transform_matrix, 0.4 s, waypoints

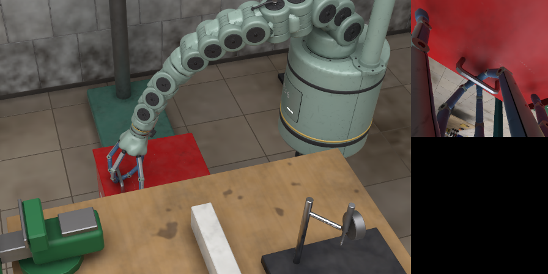R 674 -47 595, 38 1 -93, 29 95 12, 173, tips 0 -141 169, 1 0 188, 76 105 176, -5 6 190, -8 -2 191. Camera 888 1354 2092, -25 -69 -68, -95 31 3
matrix: -0.882 0.285 0.375 0.674 0.310 0.951 0.007 -0.047 -0.355 0.123 -0.927 0.595; gripper: 0.173; thumb: 0.000 -0.141 0.169; index: 0.001 0.000 0.188; middle: 0.076 0.105 0.176; ring: -0.005 0.006 0.190; little: -0.008 -0.002 0.191

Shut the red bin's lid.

matrix: -0.882 0.284 0.376 0.676 0.309 0.951 0.007 -0.048 -0.355 0.122 -0.927 0.587; gripper: 0.158; index: 0.000 0.000 0.188; ring: 0.000 0.000 0.188; little: -0.001 0.000 0.188
